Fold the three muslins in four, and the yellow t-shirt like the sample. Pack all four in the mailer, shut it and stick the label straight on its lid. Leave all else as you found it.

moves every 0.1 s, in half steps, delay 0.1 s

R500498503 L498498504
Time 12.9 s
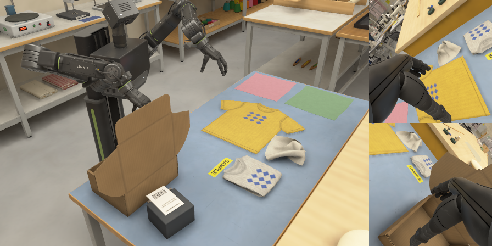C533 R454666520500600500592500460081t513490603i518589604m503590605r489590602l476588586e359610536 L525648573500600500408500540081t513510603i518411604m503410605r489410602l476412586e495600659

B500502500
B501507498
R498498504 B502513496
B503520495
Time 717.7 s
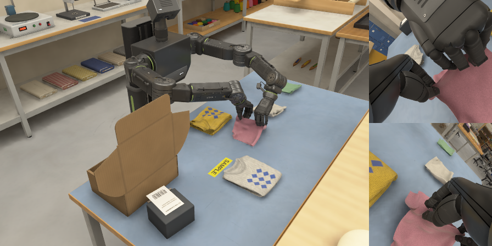C533 R558703569498600498566502575000t511532604i519540605m504541607r490538603l477540592e473650539 L575703554498600499566502575000t514468604i514455606m503458605r489462602l477460592e567656640

R492452494490500510500 L492450494488500508500
R488450490488500511500 L489450491488500511500
R483452488487500512500 L483450488487500512500
R481454482483500514500i497489495 L479454484482500516500
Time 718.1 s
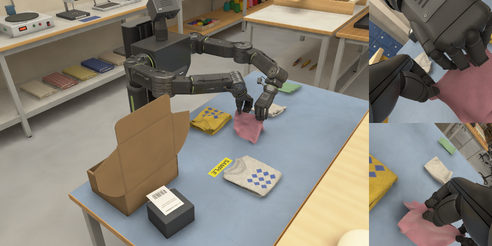C533 R557694567493599492565511575000t511532604i519540605m504541607r490538603l477540592e473643540 L574694552493599492565511575000t514468604i514455606m503458605r489462602l477460592e568653641

R477458478478500518500 L477458478478500518500
R475466477477500519500 L475468477477500519500
R475474474480500519500 L475476477478500518500
R478482477482500516500e508470514 L477482478482500516500
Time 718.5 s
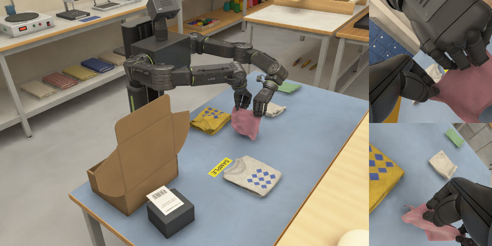C533 R552687562483596479563527573000t510531604i516541605m504541607r490538603l477540592e474637542 L570687548482596479563527573000t514468604i514455606m503458605r489462602l477460592e568654641

R481488482485500514500e505470514 L481488482487500512500
R486492488 L486494488491500508500
hold
R497498500499500501500
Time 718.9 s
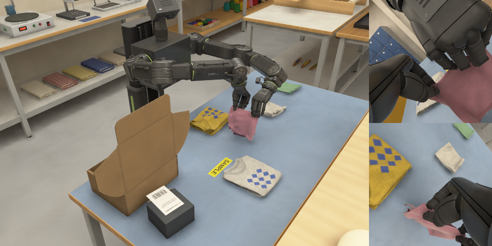C533 R549685559476593472561537570000t510531604i516541605m504541607r490538603l477540592e474631544 L566685544476593472561537570000t514468604i514455606m503458605r489462602l477460592e567656640

L497498503
hold
hold
hold
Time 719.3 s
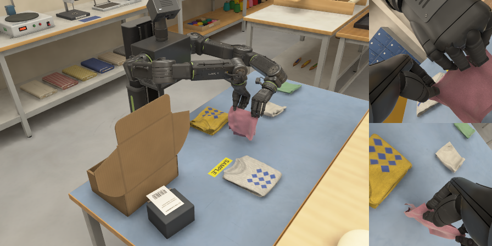C533 R549685558475593472561537570000t510531604i516541605m504541607r490538603l477540592e474631544 L566685544475593472561537570000t514468604i514455606m503458605r489462602l477460592e567657640

hold
hold
hold
hold
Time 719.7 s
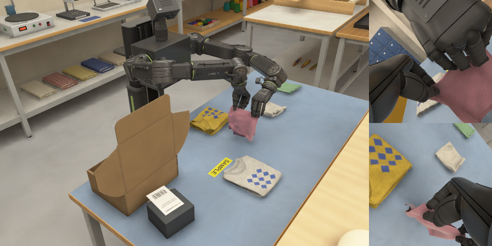C533 R549685559475593472561537570000t510531604i516541605m504541607r490538603l477540592e474631544 L566685544475593472561537570000t514468604i514455606m503458605r489462602l477460592e567657640

hold
hold
hold
hold
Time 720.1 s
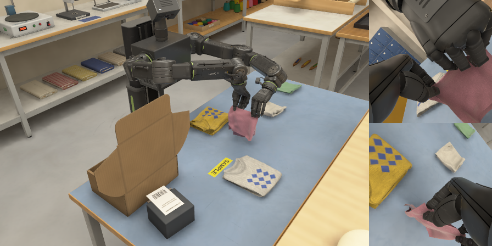C533 R549685559475593472561537570000t510531604i516541605m504541607r490538603l477540592e474631544 L566685544475593472561537570000t514468604i514455606m503458605r489462602l477460592e567657640

hold
hold
hold
hold
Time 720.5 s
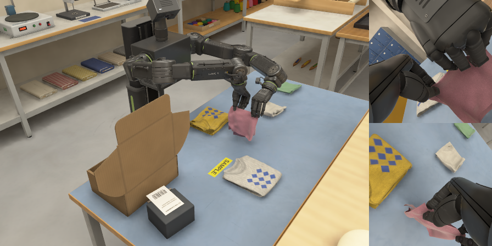C533 R549685559475593472561537570000t510531604i516541605m504541607r490538603l477540592e474631544 L566685544475593472561537570000t514468604i514455606m503458605r489462602l477460592e567657640

hold
hold
hold
hold
R523512530e530492524 L522514532
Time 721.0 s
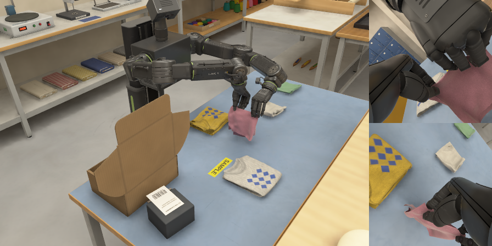C533 R549685559475593472561537570000t510531604i516541605m504541607r490538603l477540592e474631544 L566685544475593472561537570000t514468604i514455606m503458605r489462602l477460592e567657640

R548530557e559496543 L545530559
R564548574497500500500 L563548578499498501500e538526561
R564560577 L564560577
R559572571 L559572571
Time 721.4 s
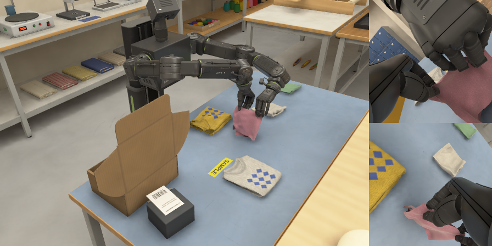C533 R558691568475592471561538570000t510531604i516541605m504541607r490538603l477540592e482631550 L575691553476593471560538570000t514468604i514455606m503458605r489462602l477460592e572659647

R553578565 L552578564
R553580565 L550578565
R554578567e560576556 L552578567
R556576568e559586563 L553576568
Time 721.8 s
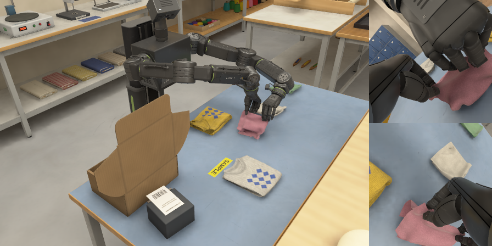C533 R567703578474592471561538570000t510531604i516541605m504541607r490538603l477540592e494639558 L583703564475592471560538570000t514468604i514455606m503458605r489462602l477460592e575667656

R553572565e550592565 L552570564
R534550545e532568549 L533546544e497518500
L513522520e496506493
L500504506
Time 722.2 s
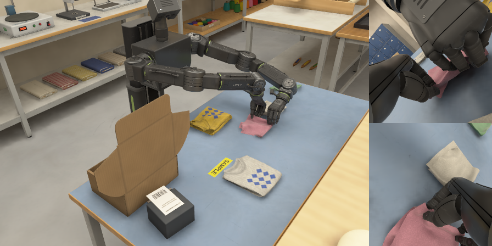C533 R577716590474592471561538570000t510531604i516541605m504541607r490538603l477540592e503653569 L593717575475592471560539570000t514468604i514455606m503458605r489462602l477460592e576672660

hold
hold
hold
R499498501
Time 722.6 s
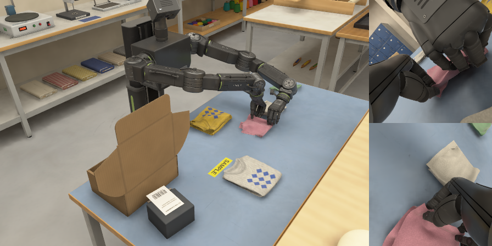C533 R577717590475592471561538570000t510531604i516541605m504541607r490538603l477540592e504655569 L594717575475592471560538570000t514468604i514455606m503458605r489462602l477460592e576672660

L496498498
hold
hold
hold
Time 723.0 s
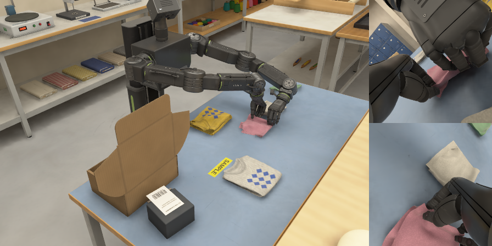C533 R577717590475592471561538570000t510531604i516541605m504541607r490538603l477540592e504655570 L594717575475593471560538570000t514468604i514455606m503458605r489462602l477460592e575672659

R500498503 L498498504t501481492r500499500
R503498506t504512496i501495498m499498498r499506500l498505501 L501496507t500489495i503508497m500500499r499494501l498495501
R504496510t503497500i502509501m499510499r499514501l498515501e504514513 L503496509t499504499i503496500m500489500r499488501l498487501
R504496510t503487500i502518501m500516499r499519501l499519500e508516514 L504496510t499514500i503488499m500483500r499480501l499477500
R503496509501500499500t502484501i501519500m500515499r500517499l501515499e507516510 L504494510t498516501i502482500m501486500r500486500l500484500
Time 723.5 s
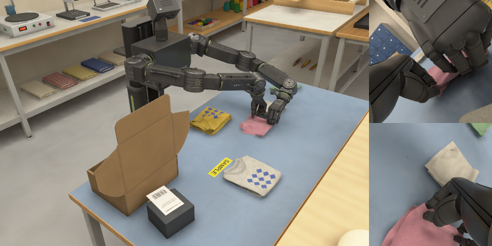C533 R578717591475592471561538570000t510532604i517543605m503544606r489544603l475546593e504655571 L594717576475593471560538570000t514468604i516455606m503455605r489456602l476455593e576672660

R504496507m500512499r501510499l501508499e511510515 L504494510i501486500m501490500r501492499l501492499
R505496509t500495500r501505499l501506499 L504494510501502499500t500505500i500493500r501494499l502496499
R504496510i500501500m500503500 L504494510i500499500l501497499
R504498510500500500500l501502500 L504496510
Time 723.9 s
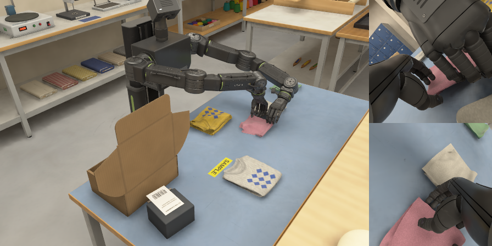C533 R579716592476593472561537570031t512517605i518561605m503561605r489561602l476561592e505657573 L596716578475593471561538570032t512483605i518438605m504439605r489441602l476438592e576672661

R503496509 L504496510
L501496507
hold
R497498500
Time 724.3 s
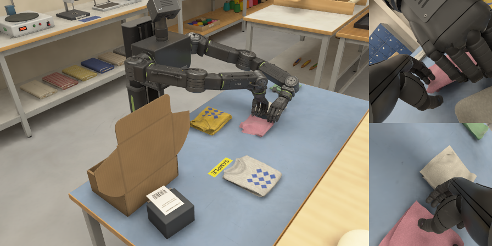C533 R580716594475593472561537570032t513517604i518561606m503562605r489562602l477564592e506657575 L597716579475593472561537570032t513483604i518439606m504439605r489438602l477436592e576671661

hold
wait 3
R494498500
hold
hold
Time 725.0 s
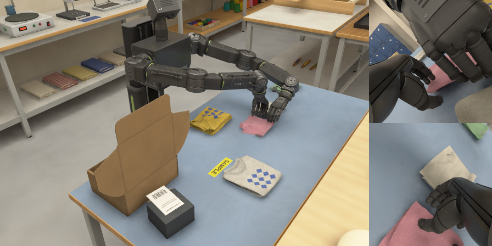C533 R580716594476593472561537570032t513517604i518561606m503562605r489562602l477563592e506657575 L597716579475593472561537570032t513483604i518439606m504439605r489438602l477436592e576671661

R496498498
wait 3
R496488501503500497500 L497488503501500499500
R497478503504500496500 L497478503504500496500
R497466503506500495500 L497466503506500495500
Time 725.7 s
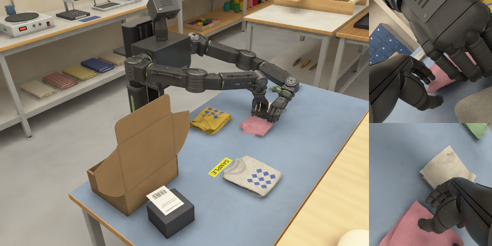C533 R580715594476593472561537570032t513517604i518561606m503562605r489562602l477563592e506657574 L597715579476593472561537570032t513483604i518439606m504439605r489438602l477436592e576671661

R499458501507500493500 L498458504507500493500
R499454501510500493500 L498452504509500492500
R500454503512500492500 L500452503509498492500
R498460504510500493500 L498460504507498493500
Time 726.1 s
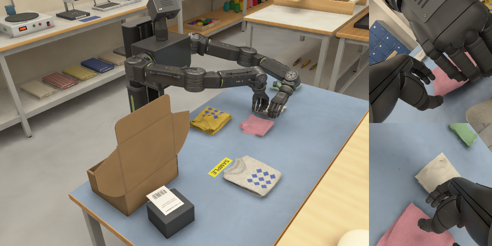C533 R581710594479595475562532571032t513517604i518561606m503562605r489562602l477563592e504654571 L598710580479595476562533571032t513483604i518439606m504439605r489438602l477436592e578667663

R499466501506500495500 L498468504506500495500
R499480501503500497500 L497478503
R497490500
hold
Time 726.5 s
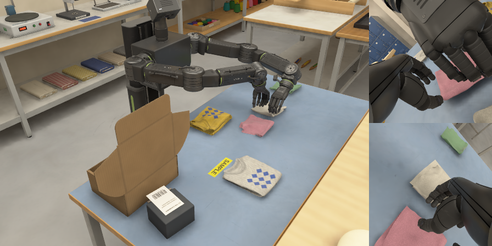C533 R581703595483597481563526573032t513517604i518561606m503562605r489562602l477563592e503652569 L598703581483596480563526573032t513483604i518439606m504439605r489438602l477436592e579663664

L497498500
hold
hold
B499499500
B495493500
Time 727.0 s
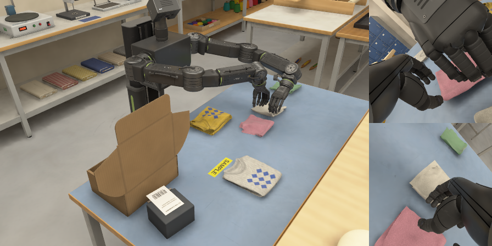C533 R581703595483597481563526573032t513517604i518561606m503562605r489562602l477563592e503652569 L598702580483596480563526573032t513483604i518439606m504439605r489438602l477436592e579663664

B488482501
B480470501
B473461501
B468455501
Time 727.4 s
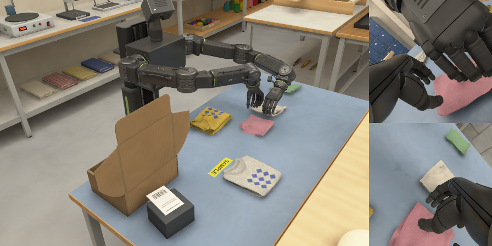C533 R571703592483597481563526573032t513517604i518561606m503562605r489562602l477563592e494652566 L588703578483596480563527573032t513483604i518439606m504439605r489438602l477436592e570663662

B468454501
B470457501
B474463501
B481473501
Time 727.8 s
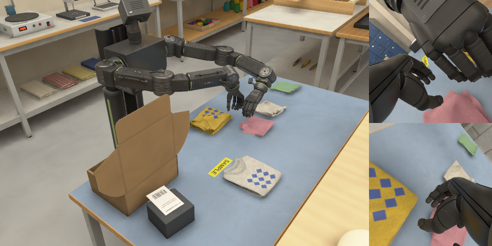C533 R547702587483597481563526573032t513517604i518561606m503562605r489562602l477563592e472652561 L564702573483597480563526573032t513483604i518439606m504439605r489438602l477436592e547663657

B490485501
L503502503500500500500
hold
hold
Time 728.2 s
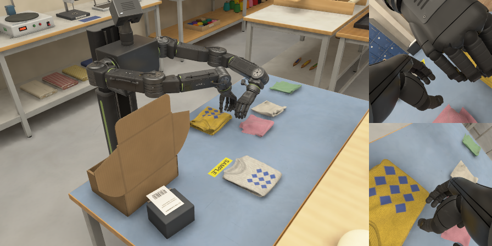C533 R541703585483597481563526573032t513517604i518561606m503562605r489562602l477563592e463652559 L558703571483597480563526573032t513483604i518439606m504439605r489438602l477436592e538663654

hold
hold
hold
hold
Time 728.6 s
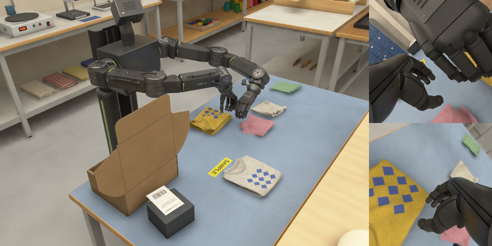C533 R541702586483597481563526573032t513517604i518561606m503562605r489562602l477563592e463652559 L558702571483597480563526573032t513483604i518439606m504439605r489438602l477436592e538663655

hold
R483496499501500499500t500495500i500506500m500505500r500506500l500506500 L486496500503500497500t500505500i500495500m500495500r500495500l500495500
R465494500504500496500t500494500m500506500 L470494498504500496500t500506500i500494500m500494500r500494500
R443494498507500493500r500505500 L455492496507500493500l500495500
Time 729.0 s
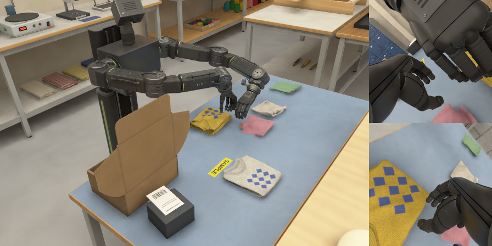C533 R540702586483597481563525574037t513515604i518564606m503564605r489565602l477567592e463652558 L557703571484597481563525574037t513485604i518436606m504436605r489435602l477433592e538663655

R429494498510500490500 L442492494509500492500
R418494497513502491500 L432494492512500489500
R410496494515502489500 L422496490515502489500
R404498491515500489500e416506422 L418498489515502489500e502490496
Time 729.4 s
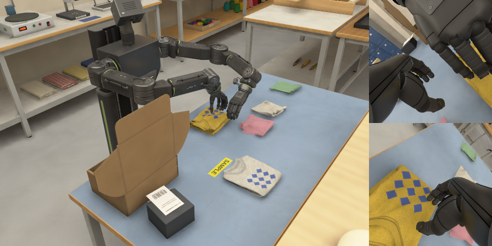C533 R528702585489599487565517574044t513511604i518567606m503567605r489568602l477569592e453652544 L547702570490599487564517575043t513489604i518433606m504433605r489432602l477430592e540661659

R403500490515500489500 L416498486513500491500e500474492
R406508487513500491500 L413508483512500492500
R409516484511500495500 L414514482509500492500
R417526482510500496500 L421524483507500493500
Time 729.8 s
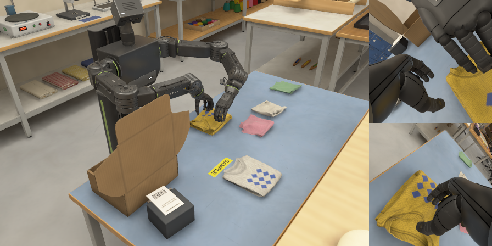C533 R511702584497600495566506575044t513511604i518567606m503567605r489568602l477569592e437653531 L532703568496600495565506576043t513489604i518433606m504433605r489432602l477430592e540657659

R430530484507500496500 L430528484506500495500
R445528485506500497500 L444526487504500496500
R459522489504500499500 L455522490504500496500
R475514494 L473512495
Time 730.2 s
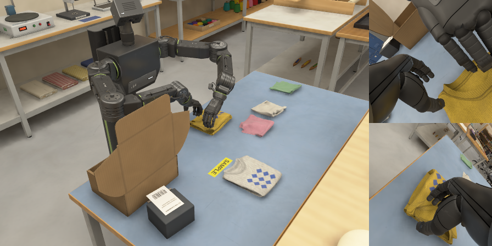C533 R500707581500600499566501575044t513511604i518567606m503567605r489568602l477569592e424657524 L521707565500600499565501576043t513489604i518433606m504433605r489432602l477430592e539656655

hold
hold
L499500501
hold
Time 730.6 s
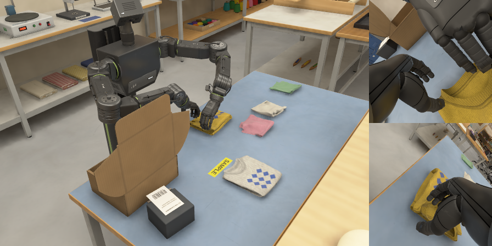C533 R498709580500600500566500575044t513511604i518567606m503567605r489568602l477569592e421658523 L519709564500600500565500576043t513489604i518433606m504433605r489432602l477430592e538656654

hold
hold
hold
R501500501
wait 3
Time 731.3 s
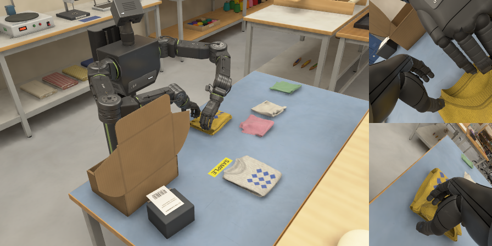C533 R498709580500600500566500575044t513511604i518567606m503567605r489568602l477569592e421659523 L518709564500600500565500576043t513489604i518433606m504433605r489432602l477430592e538656654

R498502504 L500502503
R500508506 L500508503
R503514506 L501514504
R504518504 L501520504
R503522506 L504524504
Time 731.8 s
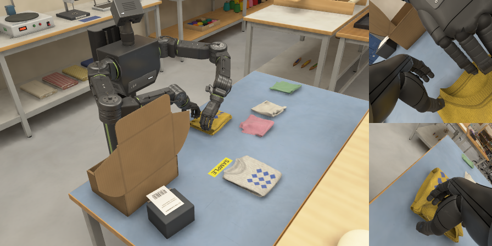C533 R498710581500600500566500575044t513511604i518567606m503567605r489568602l477569592e422659524 L519710564500600500565500576043t513489604i518433606m504433605r489432602l477430592e538657654

R504524507500498497500 L504526504500502500500
R504524507 L503524506e499508499
R504524507 L503522506
R503518506 L501518504500500500500
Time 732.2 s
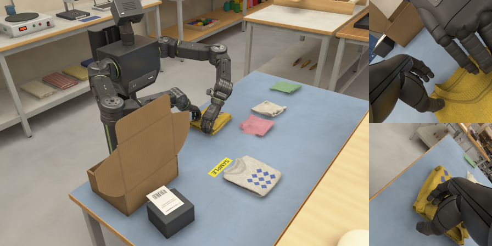C533 R499714581500600500565500576044t513511604i518567606m503567605r489568602l477569592e423662524 L520714565500600500566500575043t513489604i518433606m504433605r489432602l477430592e538660654

R503514506 L500514503
L500508503
hold
R499500501
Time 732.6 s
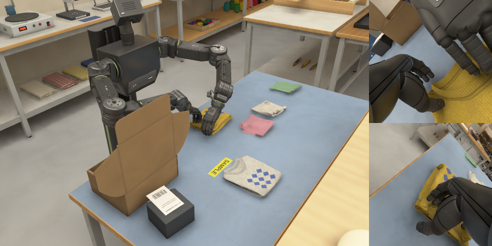C533 R500718582501600500565500576044t513511604i518567606m503567605r489568602l477569592e424663525 L520718565500600500566500575043t513489604i518433606m504433605r489432602l477430592e538660654

hold
hold
R499500501m500501500
hold
hold
L501500501t500501500
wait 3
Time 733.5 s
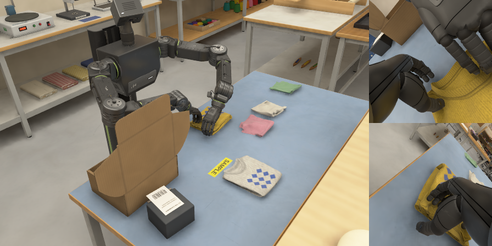C533 R500718582501600500565500576044t513511604i518567606m503567605r489568602l477569592e424664525 L520718565500600500566500575043t513489604i518433606m504433605r489432602l477430592e538661654

Rm500501501
R499502501 L499502501
R499504501 L499504501
R499508501 L499506501
R499508501 L499506501
Ri500501500 L499506501t499502501
